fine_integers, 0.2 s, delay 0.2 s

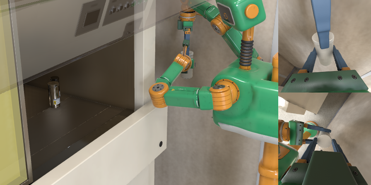R 372 -189 1139, -1 1 -100, 48 -88 -1, 52. L 371 -198 1077, 30 -89 -35, -95 -33 2, 48. Camera -420 1545 1734, 47 -79 -38, -86 -51 0
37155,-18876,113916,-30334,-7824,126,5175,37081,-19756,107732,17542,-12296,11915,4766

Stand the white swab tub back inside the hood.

37022,-19057,115333,-30258,-8087,142,7181,37185,-19559,107775,17652,-12207,11932,3890
